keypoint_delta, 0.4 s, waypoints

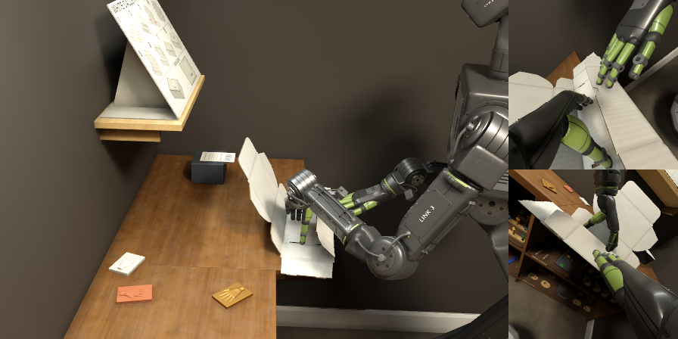R 323 793 1346, -16 99 1, -99 -16 4, 31, tips 56 104 74, 27 143 97, 4 157 96, -18 145 98, -40 123 85. L 157 779 1303, -1 100 3, -7 3 -100, 96, tips 14 13 123, 21 -106 124, 4 -111 124, -13 -107 122, -28 -104 102. Base. Camera 1593, 1 42 91, 100 -3 0

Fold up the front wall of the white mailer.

R501501501491500499500500498t500500500i500500500m501498504r500501500l500500500 L501512499504497500505502491t503493502m502512502r500500500 B500500500
